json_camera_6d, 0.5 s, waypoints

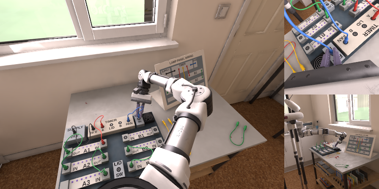R -18 116 722, -16 99 2, -97 -16 17, 11. Base. Camera 654, 0 -72 -69
{"arm": {"position": [-0.018, 0.116, 0.722], "rotation": [-0.175, -0.010, -0.984, -0.971, -0.163, 0.175], "gripper": 0.011}, "base": [0.000, 0.000, 0.000]}

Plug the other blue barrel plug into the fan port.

{"arm": {"position": [-0.018, 0.129, 0.734], "rotation": [-0.174, -0.009, -0.985, -0.971, -0.163, 0.174], "gripper": 0.000}, "base": [0.000, 0.000, 0.000]}
